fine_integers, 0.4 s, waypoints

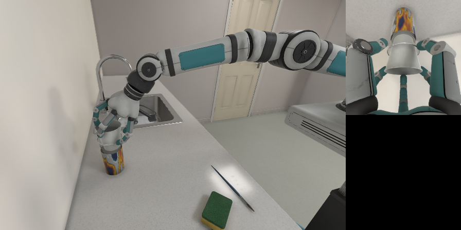R 242 876 182, 12 56 -82, -44 77 46, 83, tips 0 -65 147, 55 -18 147, 27 36 146, -23 32 146, -42 -15 146. Camera -254 794 472, 86 -24 -45, -26 -97 3
24206,87563,18162,-5780,27266,8019,8316,0,-6476,14678,5516,-1778,14709,2736,3556,14619,-2264,3191,14565,-4230,-1513,14590

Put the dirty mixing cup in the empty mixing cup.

24114,87600,16952,-5748,27246,8182,8054,0,-6448,14675,5553,-1792,14710,2424,3268,14564,-2305,3127,14562,-3931,-1301,14532
